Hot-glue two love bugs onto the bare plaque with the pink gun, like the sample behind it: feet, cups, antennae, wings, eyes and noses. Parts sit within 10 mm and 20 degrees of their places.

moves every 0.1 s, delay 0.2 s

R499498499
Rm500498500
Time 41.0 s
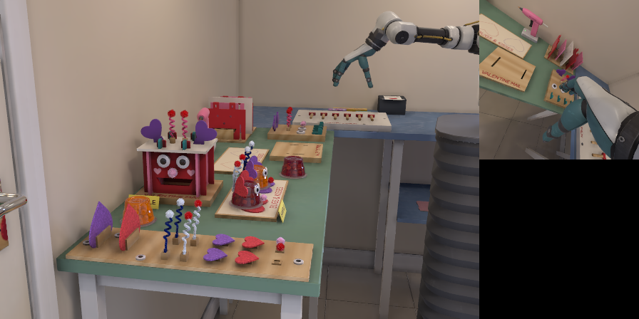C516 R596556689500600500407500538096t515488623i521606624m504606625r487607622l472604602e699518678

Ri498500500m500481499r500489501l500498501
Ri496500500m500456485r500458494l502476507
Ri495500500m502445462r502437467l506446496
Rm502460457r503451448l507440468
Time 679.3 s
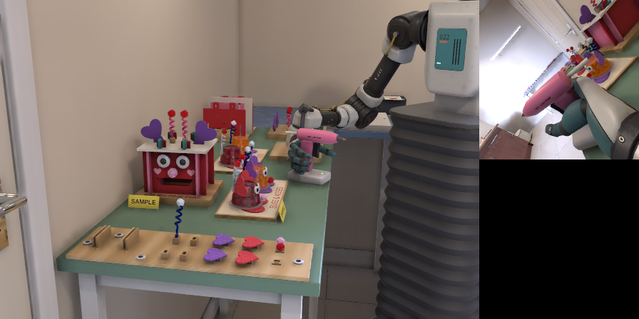C516 R553590579559508420420497440076t515501624i521593625m504592625r488593622l472594607e603578685

Ri502492502m498492503r498482499l497483504
Ri501492502m499492503r499483497l498483503
Ri500492501m500490501r501483496l501484501
Ri500489500m501488499r502484495l502484500
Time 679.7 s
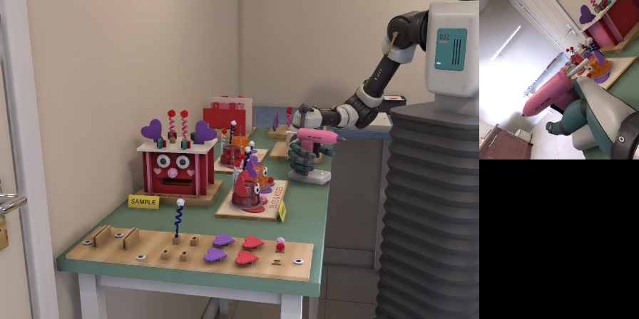C516 R553590579559508420420497440060t516506624i523580627m503581628r486574622l468579611e603578685

Ri499489499m501487498r502485493l503484499
Ri499489499m500487498r502485492l504485497
Ri499489498m500488498r502486491l506486496
Ri499490498m500491498r502487490l508487495
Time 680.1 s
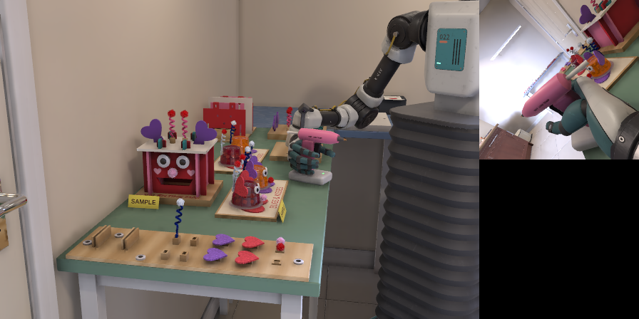C516 R553590579559508420420497440042t516507624i522565627m504563627r488550613l471557611e603578685

Rr501488490l507488494
Rr501489489l506488493
Rr501490488l505489493
Rr501492488l504492493
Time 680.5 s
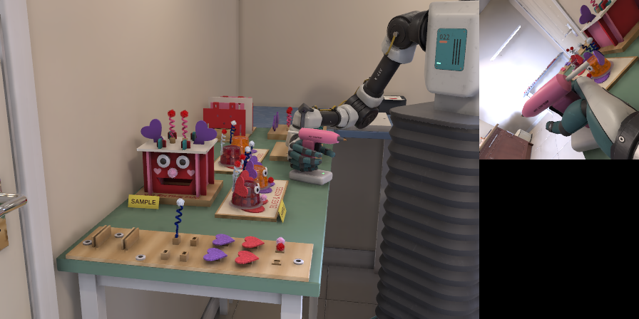C516 R553590579559508420420497440033t516507624i521555625m504554625r490534600l479540604e603578685

Rt501513500i500491496m501488492r501496491l500503500
Rt502522499r501495489l500505501
Rt502524499i500493496m501490492r501497490
Rt501519499i500496497m501495494r501498491
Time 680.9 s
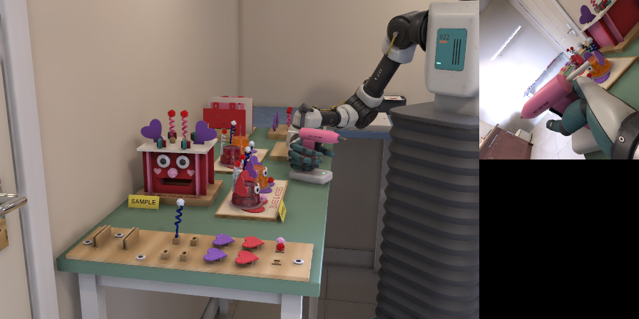C516 R553590579559508420420497440013t517518624i521548622m504545619r491526586l479538601e603578685

Ri500496497m501497495r501498490l501501500
Rt499501501i499496497m500497495r500498489l500501500
Rt497488502i499496497m500498495r500497488l500502500
Rt495477501i499497497m500498495r499498489
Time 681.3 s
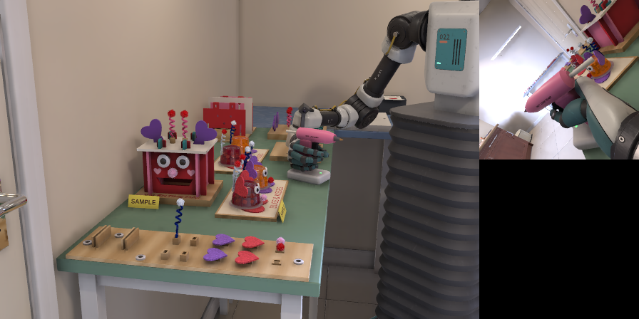C516 R553590579559508420420497440000t518532624i521544619m505540612r492525578l480539601e603578685

Rt495468498i500498497m500499495
R501499499t496475497i500498497m500499495
Rt495511498i500498496
Ri500497496
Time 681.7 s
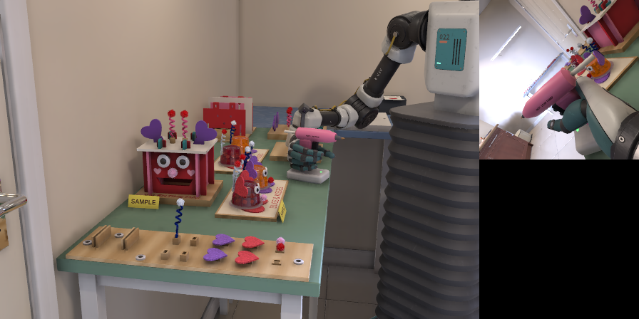C516 R553590579559508420420497441023t512500624i520539614m505537605r491522573l480541601e603578685

Ri500497496
R501497499i500497496
R501487499t501504500i500498496
R500475499501500501500t503504500i500498496
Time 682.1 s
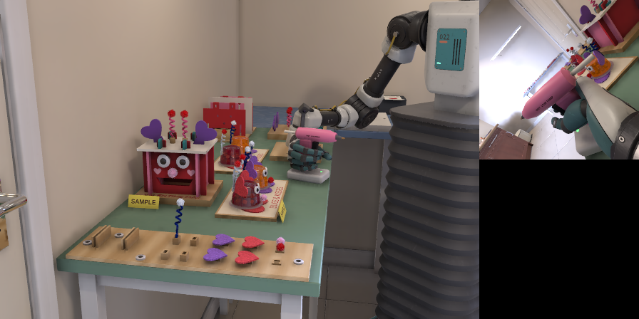C516 R553590579559508420420497441002t508520624i520536610m505537603r491522573l480541601e603578685

R494470501505499504500
R487472504510499509500
R475472508517501515500
R464469513523503521500
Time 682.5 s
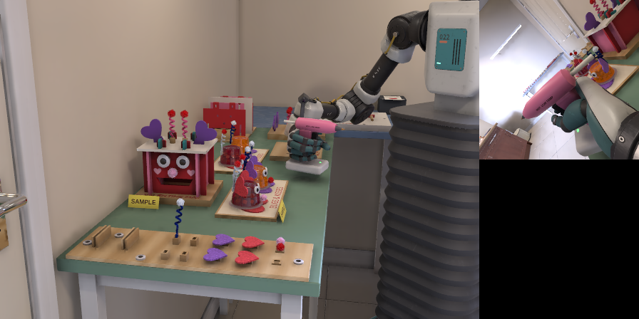C516 R552583579559512421420497440000t511523624i520534605m505537603r491522573l480541601e600575689

R456463518526505523500
R452460522527506521500
R451461528527507517500
R452465535527508512500
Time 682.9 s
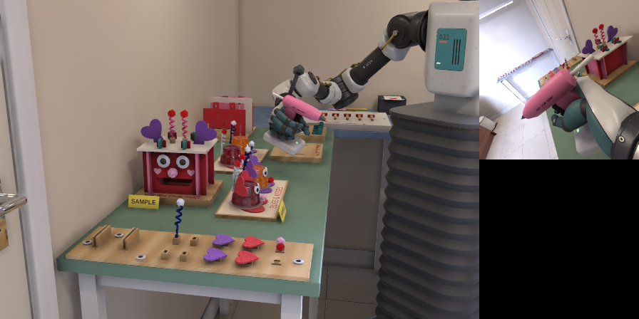C516 R537572585549549427419493442000t511523624i520534605m505537603r491522573l480541601e588563695

R456473542527508507500
R459478548528508504500
R462484552528508502500
R465487555527509501500
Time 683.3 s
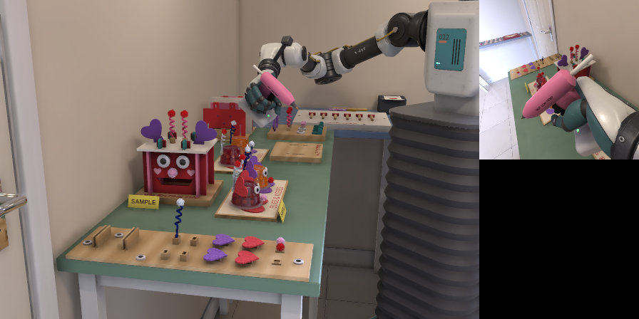C516 R519562600533577446414501448000t511524624i520534605m505537603r491522573l480541601e575544700

R466491556526510502500
R466494556526512504500
R463499553523514506500
R460505549520517507500
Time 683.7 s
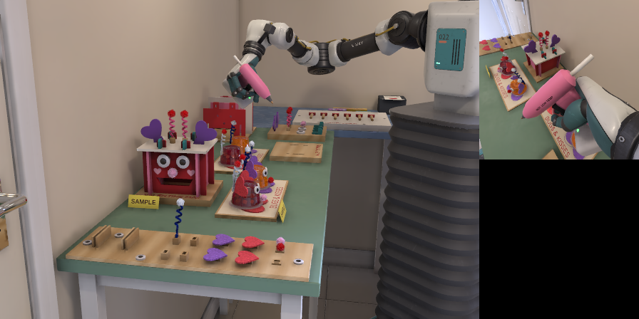C516 R503558625524593474407515465000t511524624i520534605m505537603r491522573l480541601e569536699

R456517540514517505500
R455530530508515502500
R457546517500510499500
R462555506494504498500
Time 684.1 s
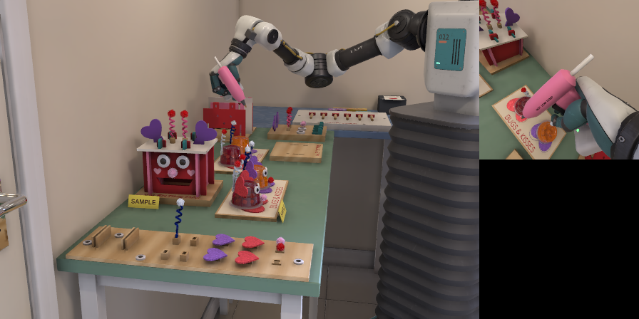C516 R485564642515598488402513489000t511524624i520534605m505537603r491522573l480541601e566548686

R469559498489501497500
R475557493487500497500
R484546492489500498500
R491533493492500500500
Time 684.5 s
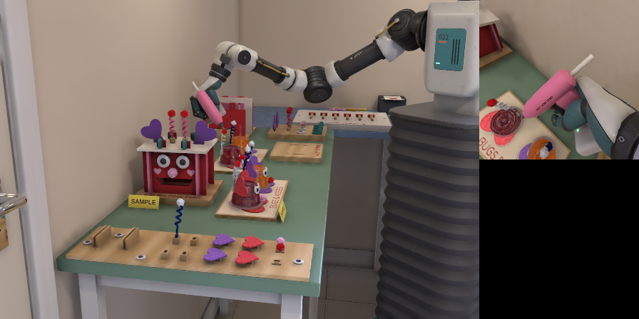C516 R472585643519595476402517491000t511524624i520534605m505537603r491522573l480541601e564556674

R497517495
hold
R502499498
hold
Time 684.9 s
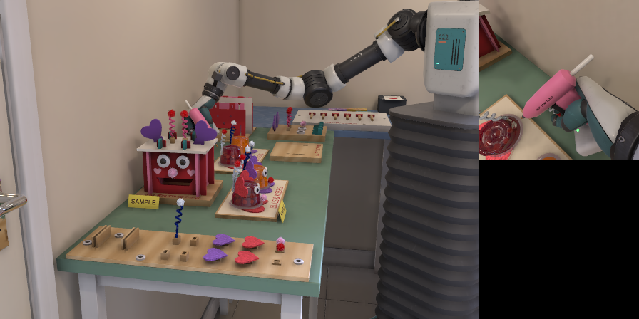C516 R469594641519593469402517490000t511524624i520534605m505537603r491522573l480541601e563557671

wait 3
R502497500
hold
hold
R502497500t497496500i500499495m500498493
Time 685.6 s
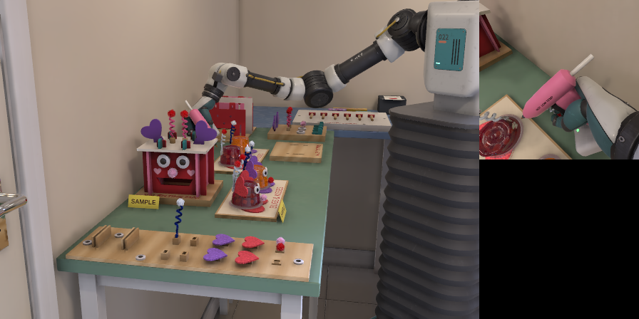C516 R469594640519593469402517490000t511524624i520534605m505537603r491522573l480541601e563558671

Rt495493500
Rt493492500i500499495
Rt494494499i500499494m500499497
Rt495499499m501498496
Rt496505498i499499496m501497495
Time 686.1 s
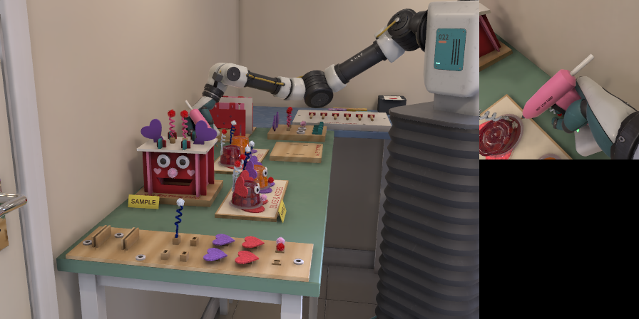C516 R469594640519593469402517490002t505516624i520532599m505535597r491522573l480541601e564558671

hold
hold
hold
R508500497501500501500i500499499m499500501
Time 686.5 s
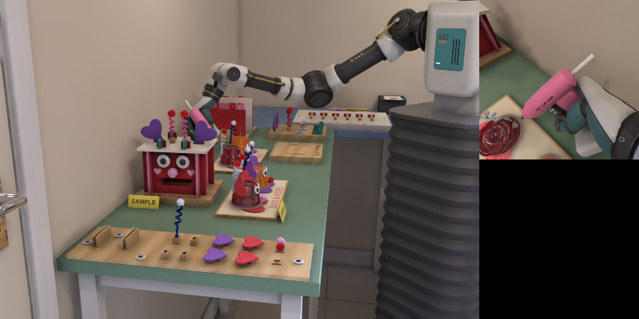C516 R469594640519593469402517490000t501519622i519532596m506534595r491522573l479541601e564558671

R513503494501500502500i501498498
R514503493i501497497m499500501
R509500495i501497496
R505498498i500497495m500499499
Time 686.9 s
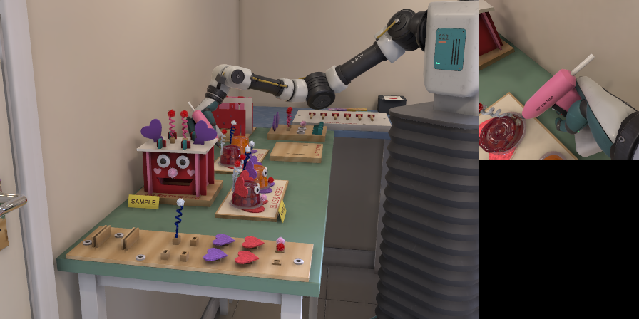C516 R472595639518594470402515490000t501520622i520532596m505535597r491522573l479541601e566559673

Ri499497494m501499498
hold
hold
Ri500500495m500499493
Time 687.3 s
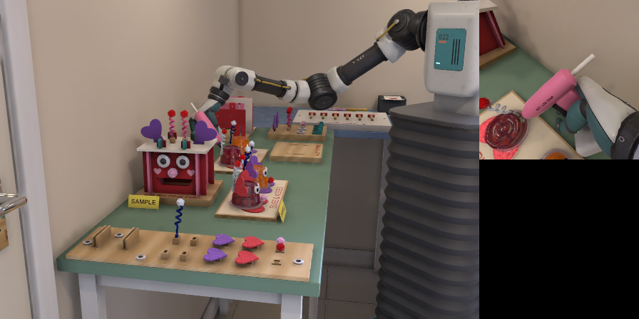C516 R473596638517594470402515490000t501520622i520531595m505534596r491522573l479541601e567560674

Ri499498493m500494488
Ri499498494m500494490
Rt500501500
Rt500502500i500499496l500501499
hold
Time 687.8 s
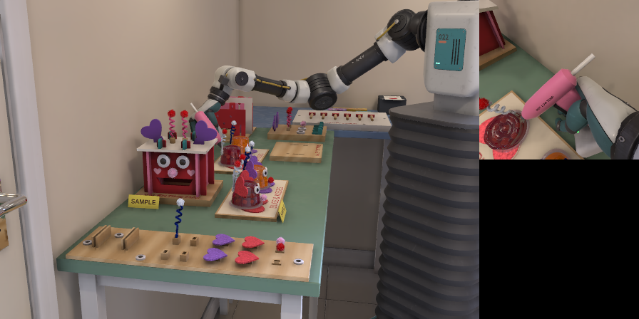C516 R473596638518594470402515490000t501521622i519531592m505533592r492521572l479541600e567560674

Rl500502499
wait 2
Ri500499493m500496490l500501500
Rm500495488l500502500
Rm500495489l500502499
Rt500502500i500499496
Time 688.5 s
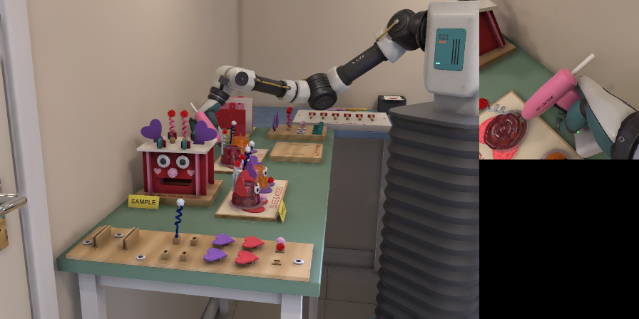C516 R473596638518594470402515490000t501521622i519531590m505533591r492521572l478543599e567560674

Rm500497493
hold
Ri500499496m500498494
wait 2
R501500500
R500504501
R499506501
hold
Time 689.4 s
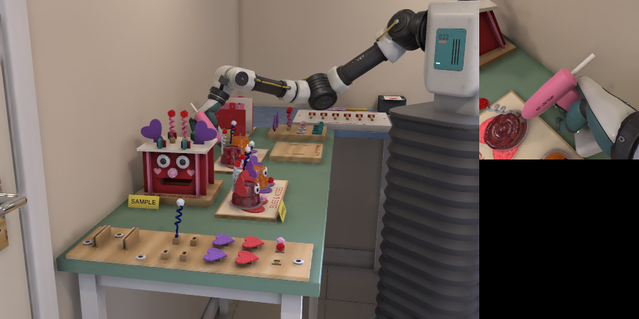C516 R473596638518594470402515490000t501522622i519532588m505531589r492521572l478545598e567560674

hold
hold
hold
Ri500501505m500503508
Ri500501506m500506511
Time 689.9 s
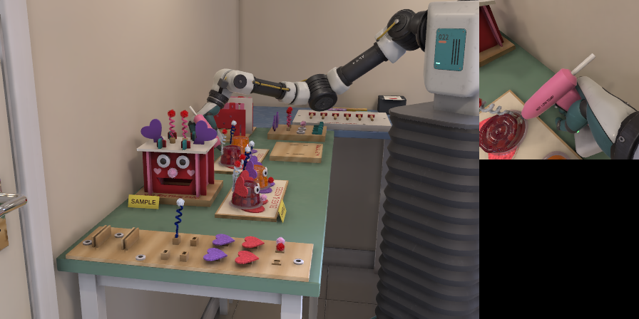C516 R473598639518594469402515490000t501522622i519532588m505531589r492521572l478545598e567561673

Ri500501506m500508512
Ri500500505m500507510
Ri500499504m500500505
Rm500496501
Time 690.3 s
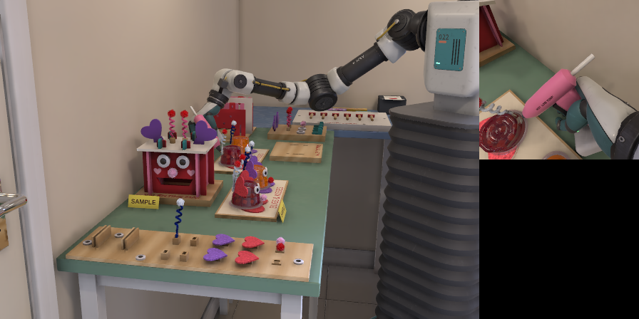C516 R473598639518594470402515490000t501522622i520534596m505536600r491522573l478545598e567561673

Ri500500502m500495498l500501500
hold
hold
Rt499501500i500500499m500499499
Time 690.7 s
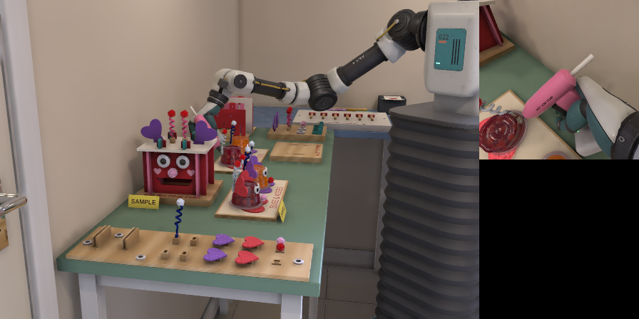C516 R473598639518594470402515490000t501522622i520533601m505535604r491522573l478545598e567561673

Rt498502499
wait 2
R494490505t500501500
R489480507l500501500
R498459503499497504500
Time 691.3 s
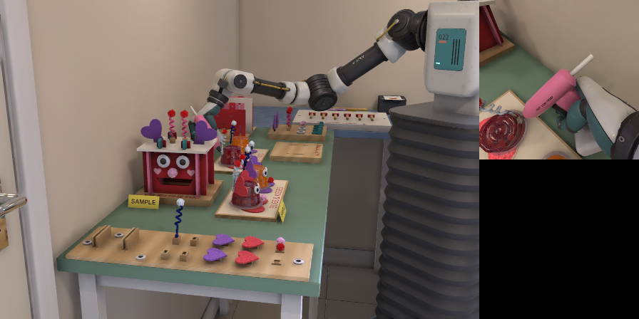C516 R473598639518594470402515490000t499524621i520533600m505534603r491522573l477546598e567561673

R515442494497493508500
R533432484495490510500
R550433469493487508500
R564440452490484504500
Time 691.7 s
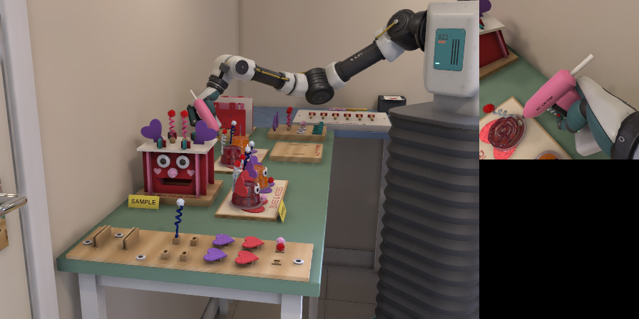C516 R474580638512594467402507483000t499524621i520533600m505534603r491522573l477546599e568553684

R578462434483481497500
R587486422476480489500
R588512423470481484500
R580526432467485482500
